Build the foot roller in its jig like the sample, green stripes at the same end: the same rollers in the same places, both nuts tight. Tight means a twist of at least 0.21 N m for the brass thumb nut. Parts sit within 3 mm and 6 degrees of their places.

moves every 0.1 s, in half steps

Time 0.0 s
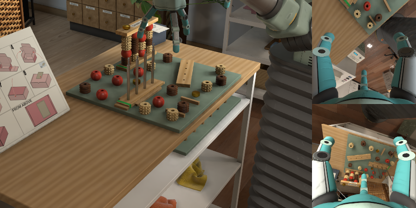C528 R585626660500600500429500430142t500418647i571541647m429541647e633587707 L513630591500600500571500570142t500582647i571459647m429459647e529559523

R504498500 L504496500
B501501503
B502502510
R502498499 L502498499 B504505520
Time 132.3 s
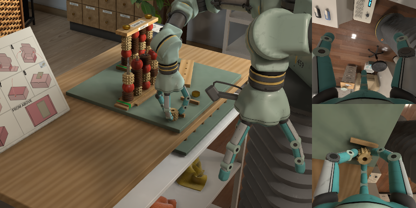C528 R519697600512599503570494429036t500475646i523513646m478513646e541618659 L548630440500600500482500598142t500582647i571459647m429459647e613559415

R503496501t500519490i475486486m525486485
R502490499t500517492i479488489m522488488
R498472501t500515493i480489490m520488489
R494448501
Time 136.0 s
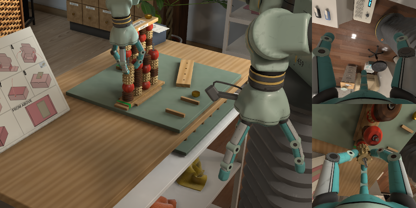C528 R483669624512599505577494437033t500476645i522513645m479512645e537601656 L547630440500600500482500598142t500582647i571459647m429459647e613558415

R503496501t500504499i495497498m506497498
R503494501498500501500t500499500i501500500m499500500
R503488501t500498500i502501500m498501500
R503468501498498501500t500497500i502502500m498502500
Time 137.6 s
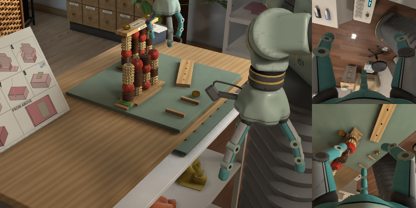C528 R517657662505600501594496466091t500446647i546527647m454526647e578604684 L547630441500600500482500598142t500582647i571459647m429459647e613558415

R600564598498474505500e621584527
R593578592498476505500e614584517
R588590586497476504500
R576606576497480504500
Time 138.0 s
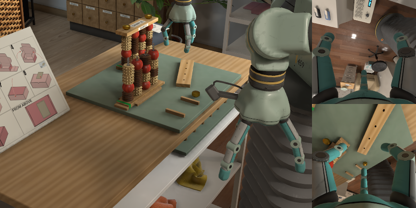C528 R531669677502600500598498479091t500446647i546527647m454526647e597617688 L548629441500600500482500598142t500582647i571459647m429459647e613559416

R566616565499482503500
R550620547501488502500
R536612531501492502500
R519588515
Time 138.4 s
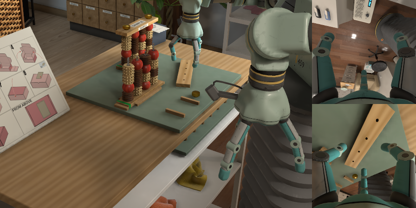C528 R538688684501600500599499486091t500446647i546527647m454526647e608624688 L548629441500600500482500598142t500582647i571459647m429459647e612559416

R511562508501498502500e506506499
R504534500e498498501
Re498494501
hold
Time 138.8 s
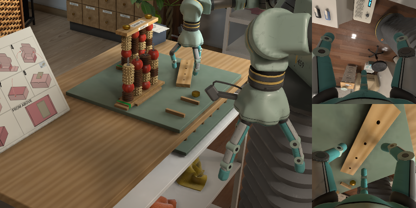C528 R539694685501600500599499486091t500446647i546527647m454526647e609624688 L547630441500600500482500598142t500582647i571459647m429459647e612559416

hold
hold
hold
R500516500t500504500i496498500m503498500
R500534500t500512500i489494500m510494500e487492502
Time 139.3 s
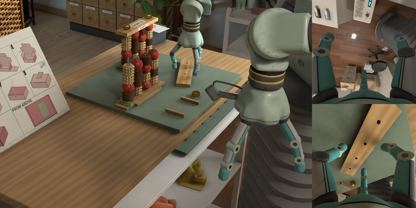C528 R539695685500600500599500486087t500448647i544526647m455526647e609624688 L547630441500600500482500598142t500582647i571459647m429459647e612559416

R502536499t500512500m510494500e490486503
R502524499t500512500i490494500m510494500e490484503
R502510499t500503499i496498499m504498499e496488502
Rt500511497i487491496m514492496e498494501
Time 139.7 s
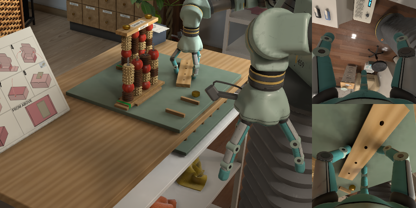C528 R539699685500600500599500486068t500457647i535522646m464522647e607622688 L547630441500600500482500598142t500582647i571459647m429459647e612559416

Rt500521494i477484491m524485491
Rt500525492i474482489m526482489
Rt500526492i482483492m517483492
R502498499500500500500i489482495m509482495
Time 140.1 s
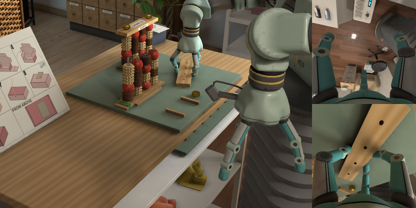C528 R539700685500600500599500486050t500457646i521519643m479519643e607622688 L548630441500600500482500598142t500582647i571459647m429459647e612559416

Rt500524494i497484498m502483498
Rt500521495i500484498m499484498
Rt500519496i494490497m506490497
Rt500517497i496491498m504492498
R503496501t500516497i498492498m503493498
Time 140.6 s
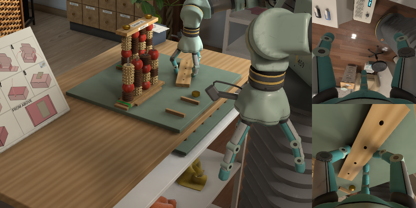C528 R539699685500600500599500486051t500457647i521520644m478520644e607622688 L548630441500600500482500598142t500582647i571459647m429459647e612559416

R503490501t500515497i500492499m501493499e496488502
R504472500t500514497i501493499m500493499
R501448497t500514498m499493500
R498414492t500513498
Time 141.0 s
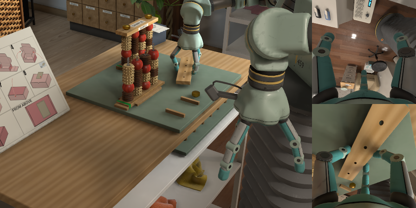C528 R539695685500600500599500486053t500457647i522520644m477520645e608621688 L547630441500600500482500598142t500582647i571459647m429459647e613559416

R491386487500502500500t500514498m500493499
R481372476500506500500
R468368462500510500500e465476502
R454376449500514500500
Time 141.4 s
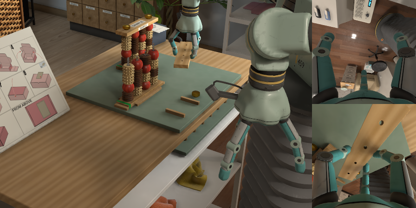C528 R536677682500600500599500483053t500457647i522520644m478520644e607617689 L548629441500600500482500598142t500582647i571459647m429459647e613559416

R444384436500516500500t500512498i501493500m499493500
R433394428500520500500
R427406420500522500500
R420418412500522500500i502494500
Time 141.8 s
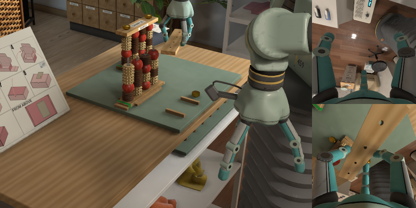C528 R525661671500600500596500473053t500457647i522520644m477520645e595612688 L547630441500600500482500598142t500582647i571459647m429459647e612559416

R418428407500524500500m498494500
R414438404500524500500t500511498i503494500
R411448402500526500500
R407462399500526500500m497495499
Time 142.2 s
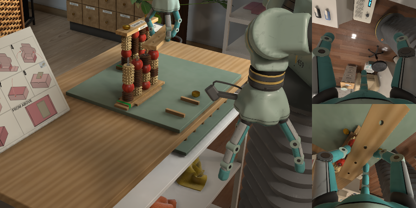C528 R511652656500600500592500460053t500457647i522520645m477520645e578605684 L547630441500600500482500598142t500582647i571459647m429459647e613559416

R407474399500526500500t500510498i503495500e384456446
R417492410500524500500
R430506423500520500500t500512498i501494500m499494500
R454516447499514503500t500513497i499493499m501493499
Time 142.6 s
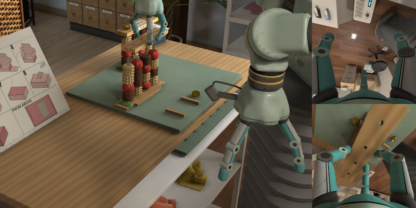C528 R498651642501600500586500449054t500457647i523520645m477520644e562600676 L547630440500600500482500598142t500582647i571459647m429459647e613559416

R476522470499508503500t500514497i498492498m502492499
R492516488t500513497
R500508496i499493499m501493499
hold
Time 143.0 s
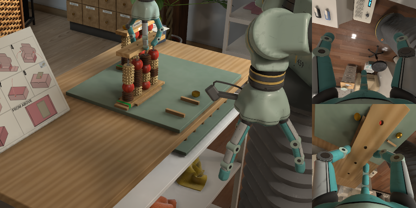C528 R496654640500600500585500447053t500457647i522520644m477520644e558600674 L548630441500600500482500598142t500582647i571459647m429459647e613559415

hold
hold
R502498499
R502502499
R502506499
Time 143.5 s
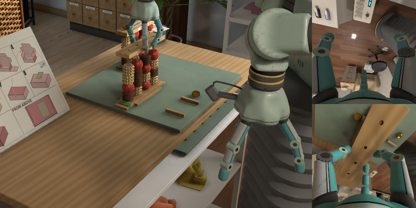C528 R496654639500600500585500447053t500457647i522520644m477520644e558601674 L547630440500600500482500598142t500582647i571459647m429459647e613559415

R504510498
R504512498
R504512498
R502512499t500512498i500494500m500494500
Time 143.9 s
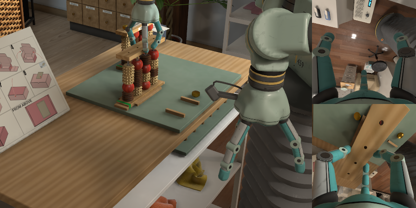C528 R496657639500600500585500447053t500457647i522520644m477520644e558601674 L547630441500600500482500598142t500582647i571459647m429459647e613559415

R502512499
R502512499
R503512501
R504512500
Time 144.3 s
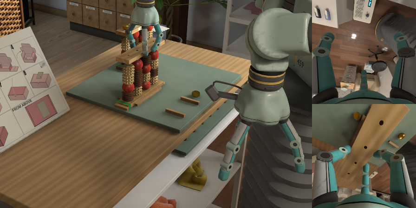C528 R496659639500600500585500447053t500457647i522520645m477520645e558602674 L547630440500600500482500598142t500582647i571459647m429459647e613559415

R504512500t500511498i500495499m499495499
R504512498i501495499
R502512499
R502512499
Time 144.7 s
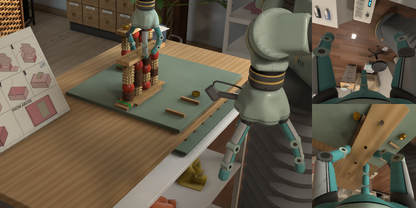C528 R496661639500600500585500447054t500457647i522520644m477520644e558603674 L547630441500600500482500598142t500582647i571459647m429459647e613559415

R502512499t500512497i499494499m501494499
R502512499t500513497i498493499m502493499
R502510499m503493499
Ri498493499
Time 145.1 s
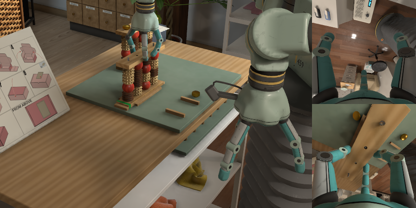C528 R496663639499600500585500447053t500458647i522521644m477520644e558604674 L547630440500600500482500598142t500582647i571459647m429459647e613559415

R502496499m502493499
hold
hold
hold
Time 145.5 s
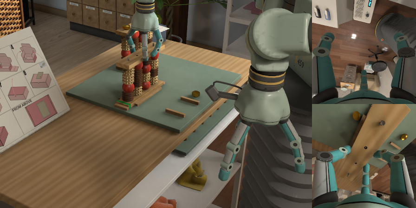C528 R496663639500600500585500447053t500457647i522521644m477520644e558604674 L547630440500600500482500598142t500582647i571459647m429459647e613559416

hold
Ri500492499m500492499
R504498500t500511498i498495499m501495499
Rt500505500i500497500m500497500
Rt500499500i501500500m499500500
Rt500498500i502501500m499501500
Rt500497500i503501500m497502500
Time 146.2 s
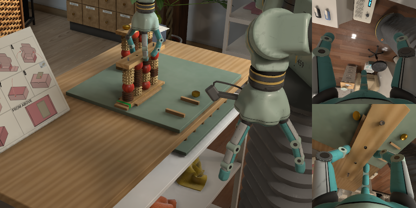C528 R496663639499600500585500447056t500455647i522521644m477521644e558604674 L548630440500600500482500598142t500582647i571459647m429459647e613559415

Rt500497500i504502500m496502500
Rt500492500i515505502m486505502
Rt500495500i516503502m485503502
Rt500499500m487501502
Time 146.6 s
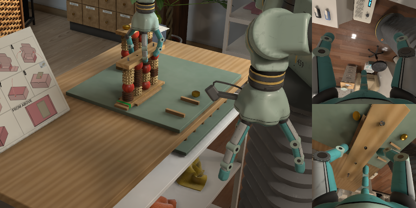C528 R496664639500600500585500447076t500449647i535525646m465525646e558604674 L547630440500600500482500598142t500582647i571459647m429459647e613559415

Rt500502500i507500501
hold
R502494499m498500500
R502492499
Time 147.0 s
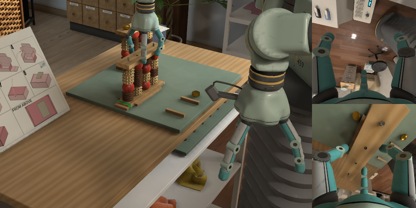C528 R496663639500600500585500447082t500450647i541525647m459525647e558604674 L547630440500600500482500598142t500582647i571459647m429459647e613559415

R502482499i501500500
R502474499
R502462499
R503456501
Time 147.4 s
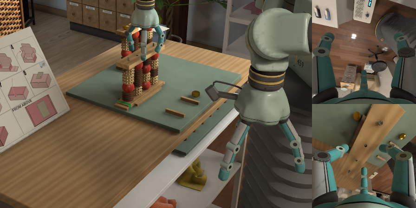C528 R496660639499600500585500447082t500450647i542525647m458525647e558603674 L547630440500600500482500598142t500582647i571459647m429459647e613559415

R504462500
R504474498
hold
R502494499
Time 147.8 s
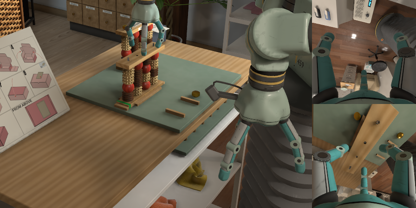C528 R496656639500600500585500447082t500450647i542525647m458525647e558601674 L548630440500600500482500598142t500582647i571459647m429459647e613559415

hold
hold
R498484505499490498500t500503500i498498500m502499500
R496474511499478498500t500511500i491494500m509494500
R493470517499464498500t500512500i490494500m510494500
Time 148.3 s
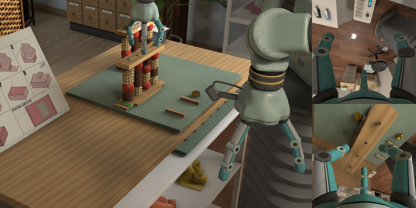C528 R495655640500600499587500451076t500454647i540523647m460523647e558601674 L547630440500600500482500598142t500582647i571459647m429459647e613559415

R492476520498454496500t500512500i489494500m511494500
R491482522498450496500t500513500i489494500m511494500
R491488522496448497500t500504499i495497499m505497499
R491492522496448497500t500512496i485491495m515491495
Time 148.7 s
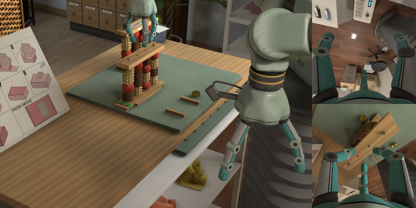C528 R494652643502600499596498474047t500469647i527516647m473516647e557599673 L547630440500600500482500598142t500582647i571459647m429459647e613559415

R491494522497446499500t500503499i497498499m502498499
R491496522497446499500t500509498i490494497m510494497
R492500524497446499500t500498502i504502502m497502502
R492500524495448498500t500502500i496498499m504498499
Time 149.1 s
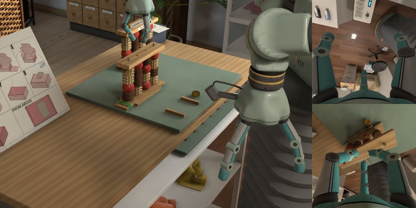C528 R492652647504600498600496502030t500476645i519511644m481511644e556598672 L547630440500600500482500598142t500582647i571459647m429459647e613559415

R491502522495448498500t500496502i505503502m495503502
R491502522495448498500t500497501
R493504521496446500500
R494504523496446500500
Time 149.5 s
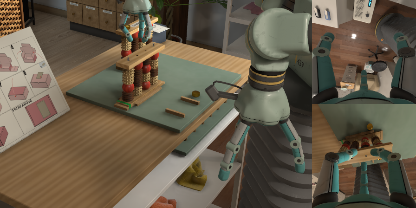C528 R490652650506600496595496530039t500473647i523514646m476514646e555598672 L547630441500600500482500598142t500582647i571459647m429459647e613559415

R494506523496446500500
R494508523495448498500
R491508522493448499500
R491510522493448499500
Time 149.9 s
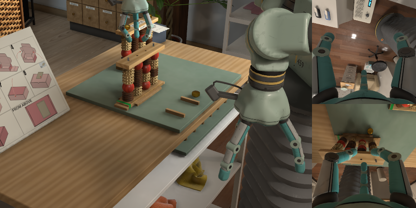C528 R489654654507600495585496553040t500472647i524514646m476514646e554597671 L548630441500600500482500598142t500582647i571459647m429459647e613559415

R491510522494448501500
R493512521494446501500
R493514521494446501500
R493516521494446501500
